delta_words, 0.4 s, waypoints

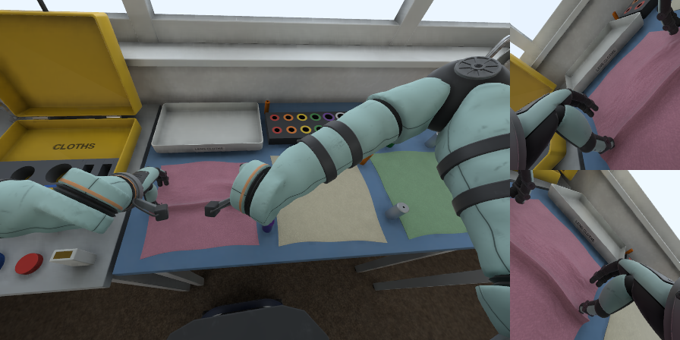R -1 415 222, 0 100 1, -9 -1 100, 39, tips 11 16 105, 19 65 106, 3 70 105. L -203 414 205, 0 100 1, 8 1 -100, 50, tips 13 -8 104, 18 -72 105, 3 -70 105. Base. Head -8 38. Camera 441, 4 83 56, 100 -4 0

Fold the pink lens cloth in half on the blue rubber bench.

R right 1 up 5 near 6 tipaway 0 open 13t502491499i499506499m500501500 L right 2 up 4 near 9 open 9t500504500i500496500m500494500 B500500500 E499500
